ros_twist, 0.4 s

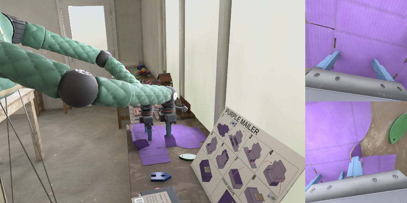R 884 34 67, 0 0 -100, 21 -98 0, 0. L 779 151 15, 0 0 -100, 14 -99 0, 100. Base. Camera 779 -999 560, 3 96 -29, 100 -4 -4

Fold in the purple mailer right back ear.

right_twist: {linear: {x: -0.005, y: -0.036, z: 0.037}, angular: {x: 0.05, y: 0.06, z: 1.61}}
right_gripper: {position: 0.059}
left_twist: {linear: {x: 0.000, y: 0.000, z: 0.000}, angular: {x: 0.00, y: 0.00, z: 0.00}}
left_gripper: {position: 0.101}
cmd_vel: {linear: {x: 0.000, y: 0.000}, angular: {z: 0.000}}
